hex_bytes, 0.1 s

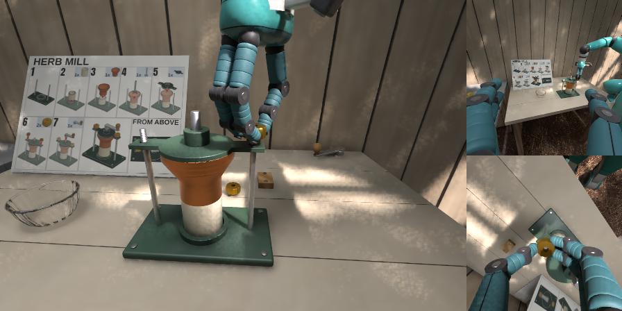R 27 63 244, 0 100 0, -69 0 -73, 17, tips 0 -17 145, 12 17 146, -12 17 145. L -456 -141 -161, 35 11 93, 94 0 -35, 126, tips 0 75 145, 12 -74 147, -12 -74 147. Base. Head -26 23. Camera 234, 0 39 92, 100 0 0

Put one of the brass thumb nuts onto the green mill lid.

8077FE8017F3817A93FBD800800800800800800800800800800800800800800800000800800800800800800800800800800800800800800
